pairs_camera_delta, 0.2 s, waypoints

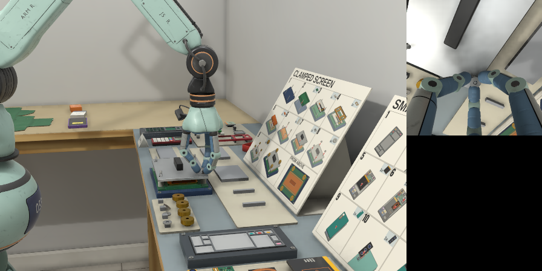R -1 75 1188, 1 97 24, 98 -5 17, 13, tips 0 -14 146, 13 7 147, -12 7 146. Base. Camera 410, -1 -97 -24

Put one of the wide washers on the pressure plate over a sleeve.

position x=+0 y=+2 z=+1 grip=-12 thumb thumb_x=+0 thumb_y=+5 thumb_z=-2 index index_x=-8 index_y=-4 index_z=-4 middle middle_x=+7 middle_y=-3 middle_z=-3 | base forward=+0 left=+0 turn_left=+0.0
